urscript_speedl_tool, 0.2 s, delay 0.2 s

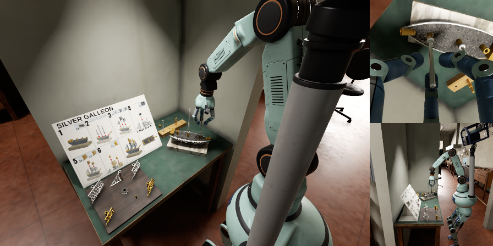R 109 518 720, -3 100 1, -87 -3 50, 22, tips 0 -19 146, 16 10 146, -16 9 147. Base. Camera 705, 3 60 80, 100 -5 0

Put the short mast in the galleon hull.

speedl(in_tool([0.003, 0.006, -0.139, 0.00, 0.00, 0.00]), a=5)
rq_move(215)
set_thumb([0.000, 0.000, 0.000])
set_index([0.000, 0.000, 0.000])
set_middle([0.000, 0.000, 0.000])
set_base([0.000, 0.000, 0.00])
